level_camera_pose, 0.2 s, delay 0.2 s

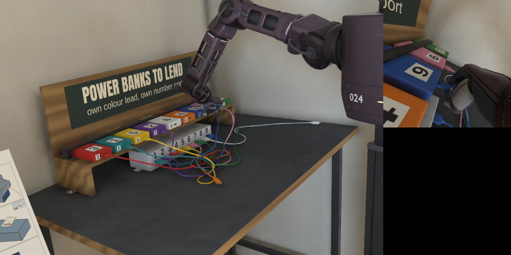R 29 388 1430, -7 94 34, 68 -20 71, 0, tips 13 35 89, 16 41 91, 6 38 52, -8 36 47, -18 35 43. Base. Camera 1322, -2 29 96, 100 9 0
R507597608493594534568480571000t500500500i500500500m500500500r500500500l500500500 B500500500

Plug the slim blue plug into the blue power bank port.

R507597608492594534568480571000t503509495i502489493m500500501l501499501
